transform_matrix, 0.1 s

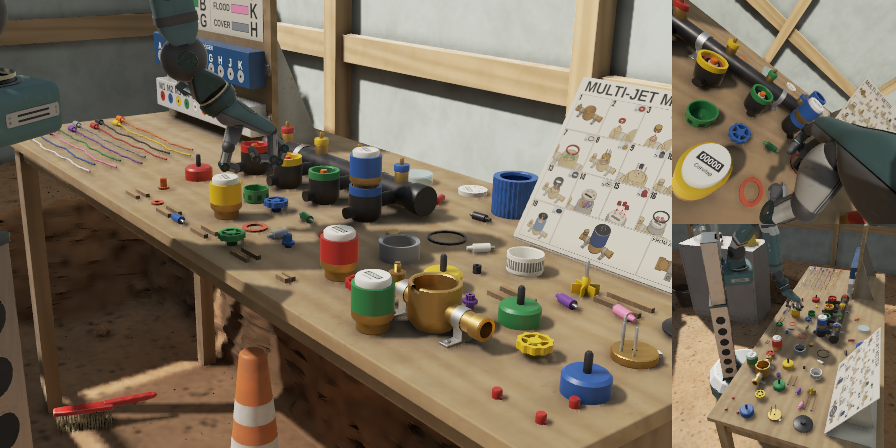R 360 -309 98, 1 1 -100, 66 -75 0, 30, tips 16 16 107, 16 78 107, 6 44 74. Base. Camera -943 -1023 504, 87 37 -32, 39 -92 1
matrix: 0.750 0.662 0.007 0.360 0.662 -0.750 0.005 -0.309 0.009 0.001 -1.000 0.098; gripper: 0.030; thumb: 0.016 0.016 0.107; index: 0.016 0.078 0.107; middle: 0.006 0.044 0.074
base: 0.000 0.000 0.000

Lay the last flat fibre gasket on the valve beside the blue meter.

matrix: 0.756 0.655 0.002 0.352 0.655 -0.756 0.003 -0.313 0.004 -0.001 -1.000 0.097
base: 0.000 0.000 -0.001
